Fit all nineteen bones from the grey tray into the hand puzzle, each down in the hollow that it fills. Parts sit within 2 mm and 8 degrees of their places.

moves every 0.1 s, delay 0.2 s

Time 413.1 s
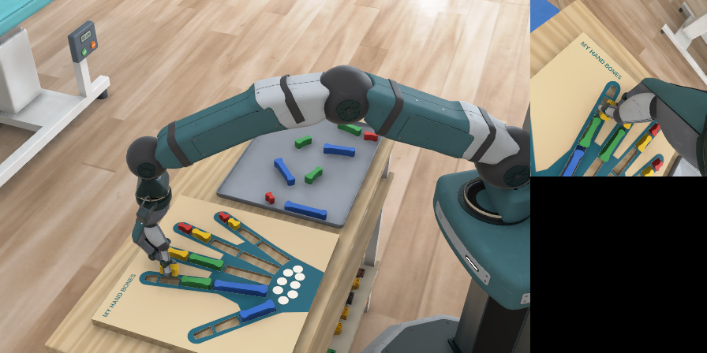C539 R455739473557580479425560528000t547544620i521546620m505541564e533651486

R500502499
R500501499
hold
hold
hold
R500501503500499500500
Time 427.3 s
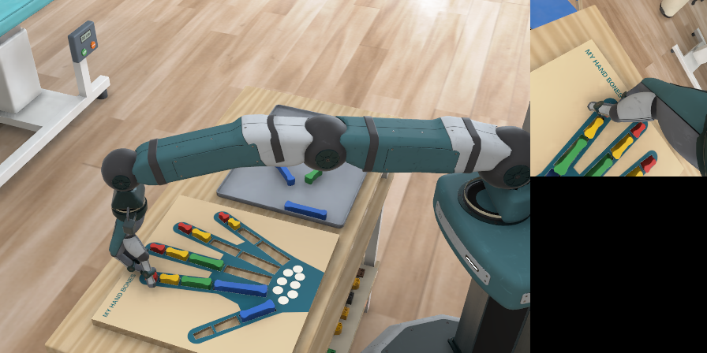C539 R445744473559580491421560511000t561535618i521546619m505541564e525675485

hold
Rt497501501
hold
hold
R500494501
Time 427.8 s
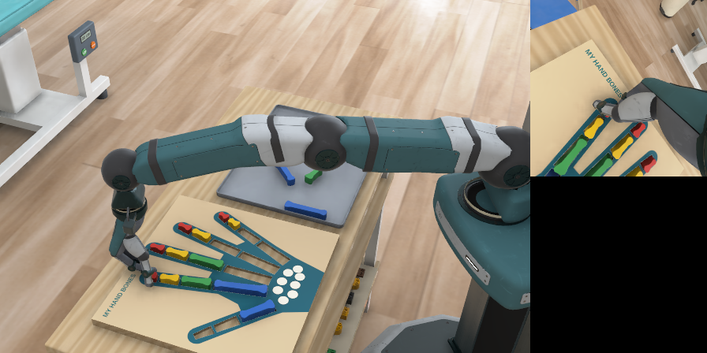C539 R445744473559580491421560511000t556542618i521545620m505541564e525675485

R501488502
R504485505500503500500
R510485509500508500500
R519489517500516500500
R529496525500523500500
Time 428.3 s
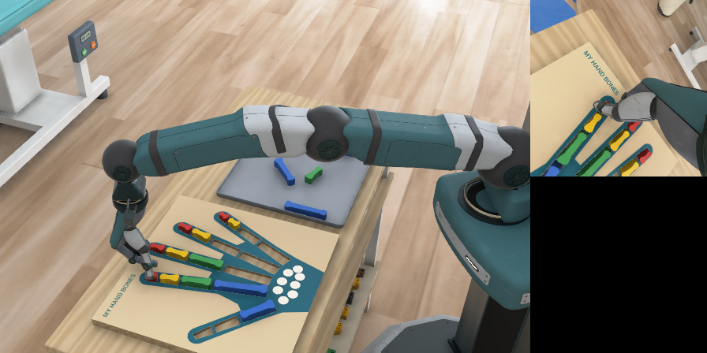C539 R446739475559580489421560514000t555542618i521545620m505541564e526671486

R540499534500531500500
R549500541500538500500
R553500542500541500500
R553500542500542499500
R551500540500542499500
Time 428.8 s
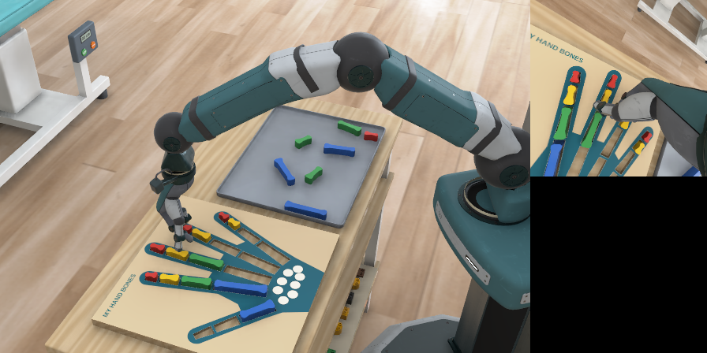C539 R465737491544580460440560554000t555542618i521545620m505541564e538640494

R550501539500542499500
R550501538500542499500
R548500537500542499500
R546500537500542499500
R545501537499542499500
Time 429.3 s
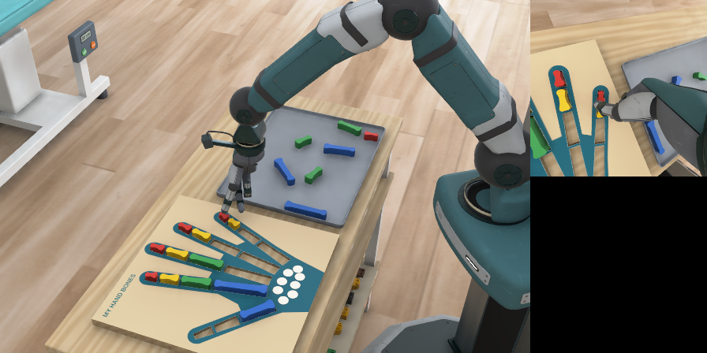C539 R490737512501580440497560580000t555542618i521545620m505541564e557621504

R544501536499542499500
R542501536500541499500
R540501537500541499500
R540501538499542499500
R539500539500542500500
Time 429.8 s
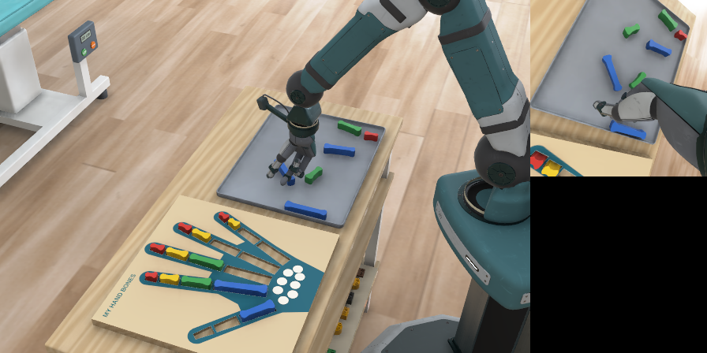C539 R512737534458580457555560558000t555542618i521545620m505541564e573613510

R537501539500542500500
R536504540499542499500
R534507540499541499500
R529508536500536500500
R523508529500528500500
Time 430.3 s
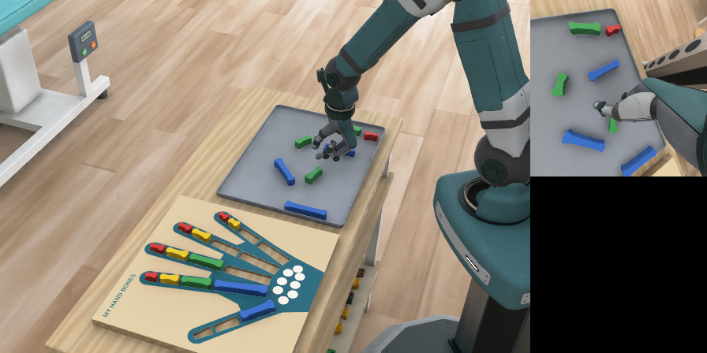C539 R532738557440580499580560501000t555542618i521545620m505541564e582610515

R515507520500518500500
R509505512500511500500
R504503506500506500500
R501501502
hold
